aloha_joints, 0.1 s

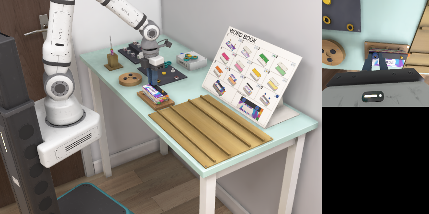R joints 30 7 128 0 44 158, 388 -186 61, 0 0 -100, -13 -99 0, 18. Torso joints 405. Base. Camera -637 -1232 810, 61 60 -51, 68 -73 -4
[0.516, 0.131, 2.233, -0.003, 0.772, 2.754, 0.17, 0.405, 0.000, 0.000, 0.000]

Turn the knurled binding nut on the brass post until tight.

[0.513, 0.132, 2.235, -0.005, 0.770, 2.933, 0.15, 0.405, 0.000, 0.000, 0.001]
